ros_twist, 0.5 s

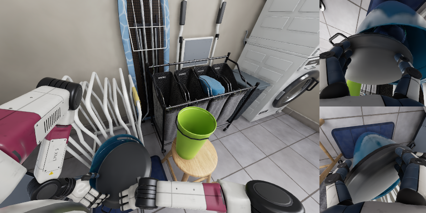R 376 176 481, -4 34 -94, -70 66 27, 109, tips 0 -63 145, 23 60 147, 0 64 145, -23 64 147. L 324 359 474, 32 -28 -91, 42 90 -13, 105, tips 0 65 144, 23 -60 147, 0 -58 147, -23 -64 147. Camera 342 35 1129, 67 32 -67, 43 -90 0

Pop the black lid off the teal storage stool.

right_twist: {linear: {x: -0.001, y: -0.013, z: 0.016}, angular: {x: 0.20, y: 0.07, z: -0.11}}
right_gripper: {position: 0.105}
right_thumb: {thumb_x: 0.000, thumb_y: 0.000, thumb_z: 0.000}
right_index: {index_x: 0.000, index_y: 0.000, index_z: 0.000}
right_middle: {middle_x: 0.000, middle_y: 0.000, middle_z: 0.000}
right_ring: {ring_x: 0.000, ring_y: 0.000, ring_z: 0.000}
left_twist: {linear: {x: -0.001, y: 0.000, z: 0.000}, angular: {x: 0.00, y: 0.00, z: 0.00}}
left_gripper: {position: 0.102}
left_thumb: {thumb_x: 0.000, thumb_y: 0.000, thumb_z: 0.000}
left_index: {index_x: 0.000, index_y: 0.000, index_z: 0.000}
left_middle: {middle_x: 0.000, middle_y: 0.002, middle_z: 0.001}
left_ring: {ring_x: 0.000, ring_y: 0.000, ring_z: 0.000}
